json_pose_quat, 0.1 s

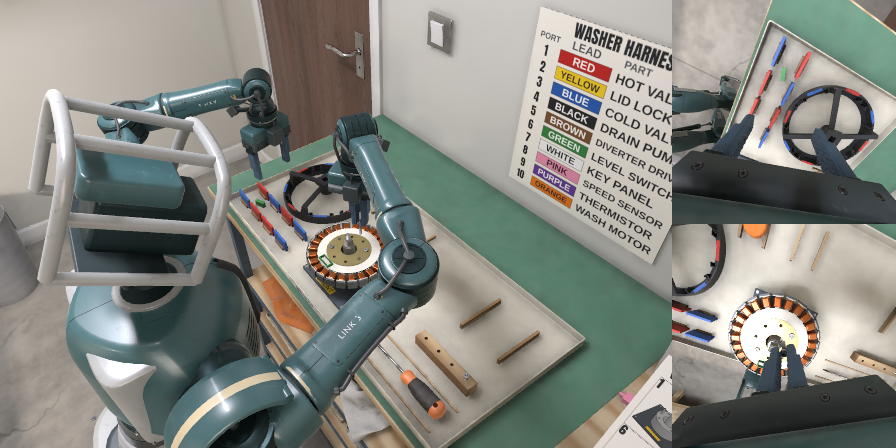R 452 107 168, -1 0 -100, 56 -83 -1, 9. L 404 409 154, -1 -1 -100, 97 25 -1, 80. Base. Camera 19 -561 878, 36 65 -67, 83 -55 -7
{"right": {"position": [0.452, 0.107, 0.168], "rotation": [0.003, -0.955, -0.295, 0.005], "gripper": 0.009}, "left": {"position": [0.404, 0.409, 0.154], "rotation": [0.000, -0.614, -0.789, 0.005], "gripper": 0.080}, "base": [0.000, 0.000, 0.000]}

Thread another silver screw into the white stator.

{"right": {"position": [0.454, 0.135, 0.162], "rotation": [0.005, -0.912, -0.409, -0.001], "gripper": 0.000}}
